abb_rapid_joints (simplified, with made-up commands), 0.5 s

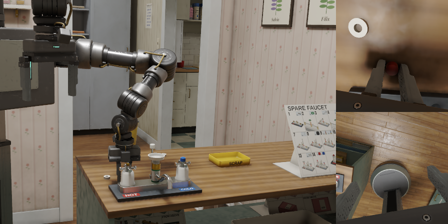R joints 130 6 -128 71 -74 47 147, 599 -157 397, 0 0 -100, 0 -100 0, 110. L joints 87 45 -125 124 -59 -23 -52, 366 304 14, 0 0 -100, 59 81 0, 23. Torso joints 766. Base. Camera 1433 -717 550, -64 75 -19, 76 65 4
T_ROB_R: MoveAbsJ [129.6,6.4,-127.8,70.7,-74.3,47.3,147.4], v10, fine, tool0;
T_ROB_R: g_MoveTo 110.0;
T_ROB_L: MoveAbsJ [86.6,44.6,-125.2,124.5,-58.7,-22.5,-51.8], v10, fine, tool0;
T_ROB_L: g_MoveTo 23.4;
Set_torso [766.3];
Set_base [0.0,0.0,0.0];

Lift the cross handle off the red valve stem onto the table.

T_ROB_R: MoveAbsJ [129.6,6.5,-127.8,70.8,-74.3,47.3,147.5], v10, fine, tool0;
T_ROB_L: MoveAbsJ [88.6,44.9,-124.9,126.3,-60.2,-21.4,-54.1], v20, fine, tool0;
T_ROB_L: g_MoveTo 33.7;
